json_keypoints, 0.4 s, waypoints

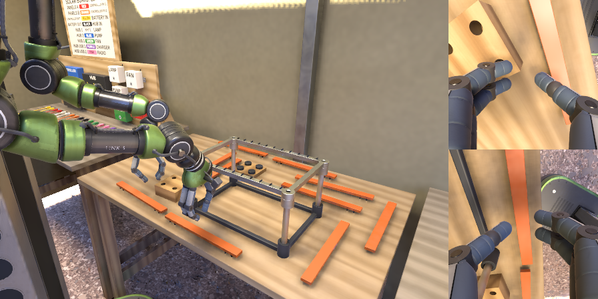R 364 -124 93, 0 0 -100, -86 -51 0, 26, tips 0 -22 146, 12 21 146, -12 21 147. L 269 158 78, 10 -4 -99, -99 -2 -10, 26, tips 0 22 145, 12 -21 147, -12 -21 147. Base. Camera 199 -796 557, 31 87 -38, 94 -34 -1
{"right": {"points": [364.3, -124.3, 212.8, 384.3, -112.1, 92.8, 344.4, -135.7, 92.7], "thumb": [0.0, -22.3, 145.8], "index": [11.5, 21.1, 146.2], "middle": [-11.5, 21.2, 146.7]}, "left": {"points": [256.3, 162.7, 197.7, 245.9, 157.4, 76.0, 291.8, 158.5, 80.8], "thumb": [0.0, 22.2, 145.2], "index": [11.5, -21.0, 146.5], "middle": [-11.5, -21.2, 146.6]}, "base": [0.0, 0.0, 0.000]}

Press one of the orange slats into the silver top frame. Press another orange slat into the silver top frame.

{"right": {"points": [363.8, -116.6, 183.6, 383.7, -104.6, 63.7, 343.8, -128.0, 63.6], "thumb": [0.0, -22.2, 145.8], "index": [11.5, 21.1, 146.1], "middle": [-11.5, 21.3, 146.6]}, "left": {"points": [223.5, 153.2, 182.6, 203.5, 142.6, 62.5, 244.7, 164.1, 62.7], "thumb": [0.0, 21.7, 145.1], "index": [11.5, -21.8, 146.5], "middle": [-11.5, -22.0, 146.9]}, "base": [0.0, -0.1, 0.000]}
